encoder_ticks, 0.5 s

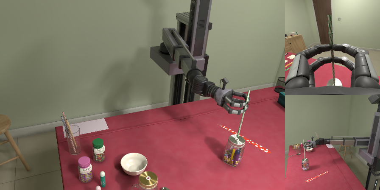R joints -75 120 153 87 -36 4, 149 956 1060, -37 93 -3, 93 37 -3, 2, tips 18 -10 129, 18 8 130, -18 9 130, -18 -9 130. Torso joints 738. Camera 900 1667 1648, -31 -81 -50, -94 35 3
1191,120,153,3037,1633,2097,2,18,-10,129,18,8,130,-18,9,130,-18,-9,130,738

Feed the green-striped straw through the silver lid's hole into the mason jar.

1189,120,153,3037,1634,2097,0,18,-7,127,18,3,128,-18,3,127,-18,-1,126,738
